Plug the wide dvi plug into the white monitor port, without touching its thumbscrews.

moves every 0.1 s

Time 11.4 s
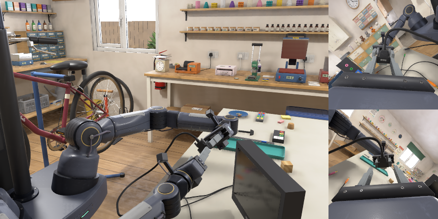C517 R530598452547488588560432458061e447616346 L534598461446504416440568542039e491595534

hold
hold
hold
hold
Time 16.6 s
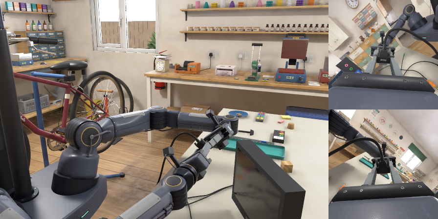C517 R533597460544487589561432459039e452615354 L534598461446504416440568542039e491595534

L498499499500500500517
hold
hold
hold
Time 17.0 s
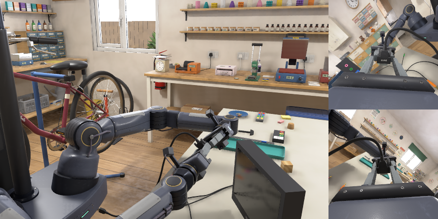C517 R533597460544487589561432460039e452615354 L534597460446504416440568542056e491595534

L499499501
L503497509501499499500
L507494518503496498500
L506490522506492496500
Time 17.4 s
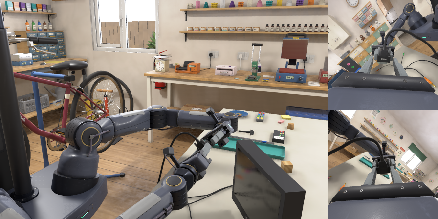C517 R533597460544487589561432460039e452614354 L536596465448506415440568542056e491593535

L501487522508490494500
R501501498499504498500 L496482521509488493500
R504504495498508496500 L491480517510487493500
R507506494496511494500 L487477515510487493500
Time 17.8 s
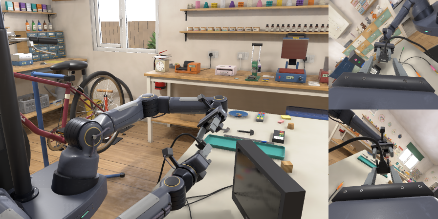C517 R535598459549487586557430457039e451616353 L536590474465523409439568540056e480581545

R509507493494513493500 L485477512509488493500
R511509493493514493500 L486480509507490495500
R512510493493514493500 L488485506505493496500
R512509494492514494500 L492491503503497498500
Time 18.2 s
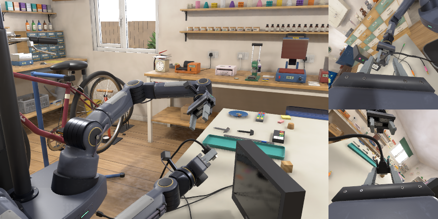C517 R540602457564489576539420455039e451617353 L530581478482535408439569539056e465569552

R512509494492514494500 L496496500501499499500
R512509493492514495500
R512510493491514495500
R511508493490514495500
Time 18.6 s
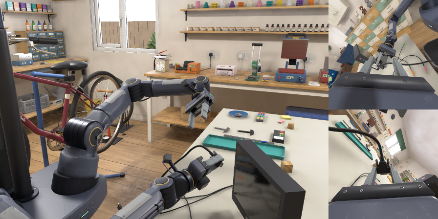C517 R545606454578492562523412459039e453614355 L529581478483536408439569539056e464568552

R511508493490514495500
R511508493490514496500e509482510
R510508492490514497500 L499499500
R509507491490514497500
